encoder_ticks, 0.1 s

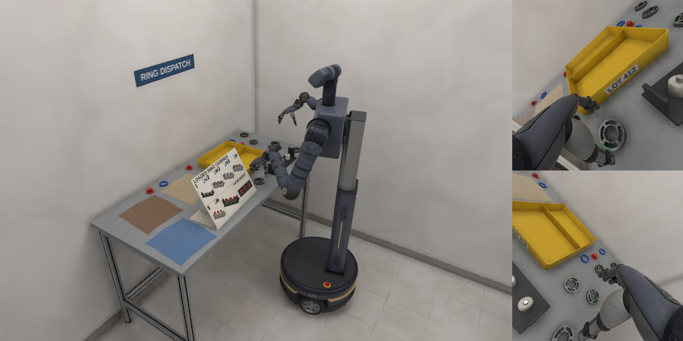R joints -25 45 45 132 59 -86 6, 359 -438 232, 0 0 -100, 100 0 0, 96, tips 15 -12 123, 21 106 124, 4 106 125, -13 107 122, -28 104 102. L joints 15 15 -49 115 2 -82 34, 430 8 70, 0 0 -100, -94 34 0, 84, tips 15 3 125, 24 -96 125, 6 -97 125, -10 -40 66, -22 -40 60. Torso joints 813. Base. Camera -130 1869 1246, 26 -82 -51, -95 -30 0
1763,2564,2558,3551,2725,1069,2121,96,15,-12,123,21,106,124,4,106,125,-13,107,122,-28,104,102,2222,2223,1490,3357,2073,1120,2434,84,15,3,125,24,-96,125,6,-97,125,-10,-40,66,-22,-40,60,813,0,0,2048

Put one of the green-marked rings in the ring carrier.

1763,2564,2558,3552,2725,1069,2121,96,15,-12,123,21,106,124,4,106,125,-13,107,122,-28,104,102,2218,2224,1489,3356,2069,1125,2436,84,15,2,124,24,-96,125,6,-96,125,-10,-40,66,-22,-40,59,813,0,0,2048
